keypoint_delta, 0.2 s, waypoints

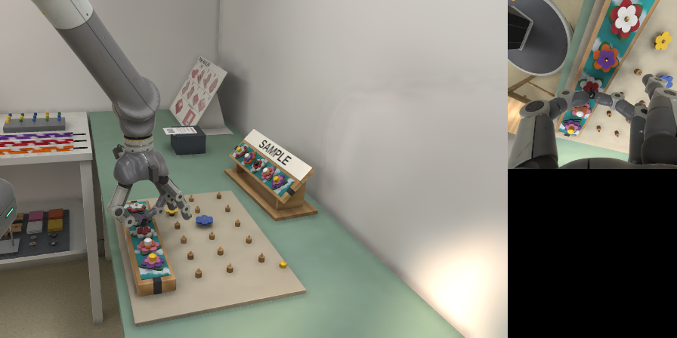R -216 506 892, 3 100 2, 74 -4 67, 7, tips 0 -17 158, 30 95 176, 0 13 160, -30 96 176. Base. Camera 585, 3 38 93, 100 -7 0

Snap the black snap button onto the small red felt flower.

R500515500506500505495500495t500505498i500500500m500492496r500500500 B499500500
